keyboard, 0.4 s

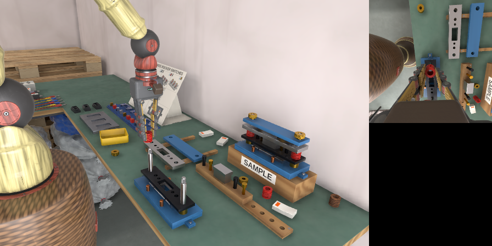R -112 377 828, -1 100 1, 84 0 55, 27. Base. Camera 570, 1 38 92, 100 -2 0

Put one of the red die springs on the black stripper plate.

> d3 f13 s5 x9
